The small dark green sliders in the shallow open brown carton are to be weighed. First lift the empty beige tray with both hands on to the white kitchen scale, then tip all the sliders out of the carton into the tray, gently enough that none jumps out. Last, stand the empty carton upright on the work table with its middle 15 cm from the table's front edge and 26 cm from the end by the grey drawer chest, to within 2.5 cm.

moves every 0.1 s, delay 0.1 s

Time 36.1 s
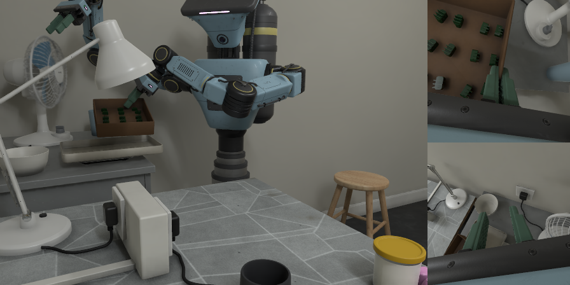C513 R372478548462567436414500551034e383492638 L423539565434575499468473591004e519529534

L495491509506500502500e499494500
L493488513508500503500e497491501
L493486515510500504500e499489499
L493485515511500505500e499489499
L493485514511500505500e501489498
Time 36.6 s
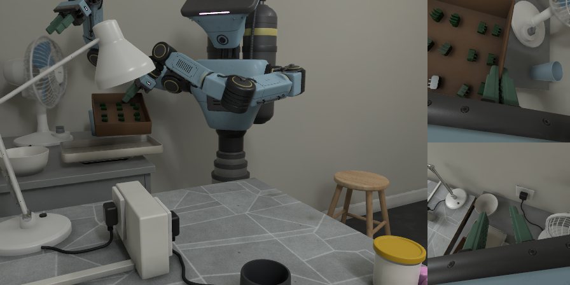C513 R372478548462567436414500551034e383492638 L420533571430571509469459586004e519525534

L493486513511501504500e500490499
L493486513512501504500e500491499
L493485512513500505500e502495498
L494485512514500506500e501502499
L494485511515500506500e500511501
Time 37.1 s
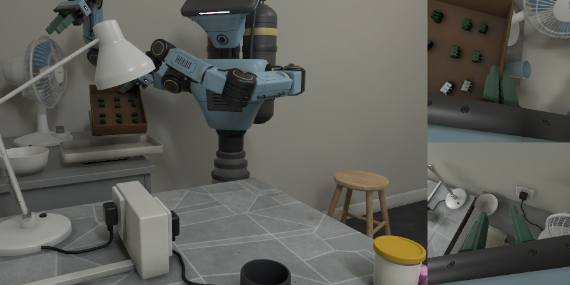C513 R372478548462567436414500551034e383492638 L416524579424559526475435572004e519521533

L494486509517500506500e502509499
L497486502517500506500e507509495
L501488493517500506500e510514493
L505489485517500507500e514522492
L507491480517500507500
